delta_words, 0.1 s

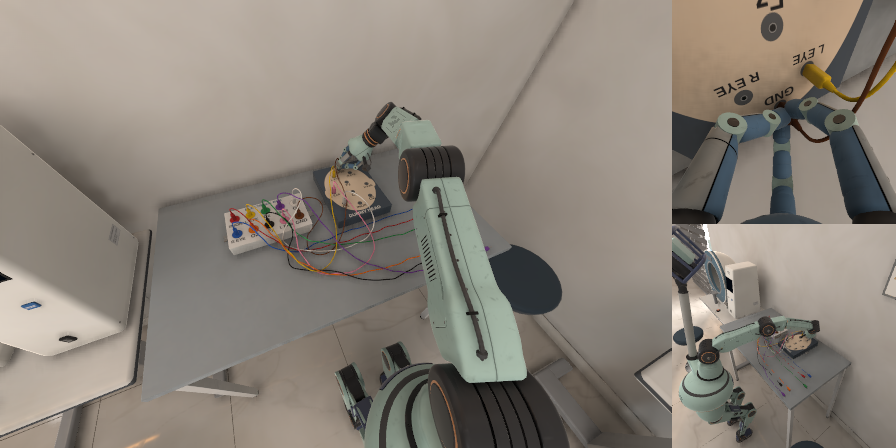R 22 566 726, -59 80 13, -76 -60 24, 0, tips 0 -1 143, 11 3 146, -11 4 146. Base. Head -22 52. Camera 629, 0 79 61, 100 0 0

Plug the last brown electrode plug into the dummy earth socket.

R up 1 close 1t500499500i501500500m499501500 B500500500
